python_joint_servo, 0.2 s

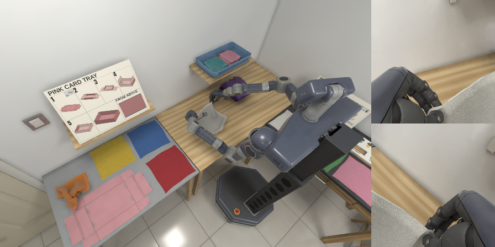R joints 24 74 -97 73 49 -35 50, 627 -2 127, 10 23 -97, 92 34 18, 0, tips 17 41 123, 21 55 126, 4 52 124, -12 48 122, -28 50 109. L joints 0 24 24 84 39 -73 -17, 584 187 121, 14 -58 -81, -98 1 -18, 0, tips 17 -41 123, 21 -56 124, 4 -55 124, -13 -53 122, -27 -54 109. Torso joints 583. Base. Camera -67 754 1225, 47 -34 -81, -56 -83 2
right.servo_j([0.417, 1.284, -1.693, 1.277, 0.859, -0.618, 0.868])
right.gripper.move(0.000)
right.move_thumb(0.017, 0.041, 0.123)
right.move_index(0.021, 0.055, 0.126)
right.move_middle(0.004, 0.052, 0.124)
right.move_ring(-0.012, 0.048, 0.122)
right.move_little(-0.028, 0.050, 0.109)
left.servo_j([-0.008, 0.416, 0.415, 1.461, 0.675, -1.274, -0.288])
left.gripper.move(0.000)
left.move_thumb(0.017, -0.041, 0.123)
left.move_index(0.021, -0.056, 0.124)
left.move_middle(0.004, -0.055, 0.124)
left.move_ring(-0.013, -0.053, 0.122)
left.move_little(-0.027, -0.054, 0.109)
torso.move(0.583)
base.move(0.000, 0.000, 0.000)

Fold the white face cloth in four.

right.servo_j([0.457, 1.327, -1.693, 1.372, 0.858, -0.666, 0.913])
right.move_thumb(0.017, 0.055, 0.118)
right.move_index(0.020, 0.043, 0.122)
right.move_middle(0.005, 0.050, 0.123)
left.servo_j([-0.015, 0.394, 0.413, 1.558, 0.670, -1.323, -0.238])
left.move_thumb(0.017, -0.051, 0.118)
left.move_index(0.020, -0.049, 0.122)
left.move_middle(0.005, -0.054, 0.123)
left.move_ring(-0.013, -0.052, 0.122)
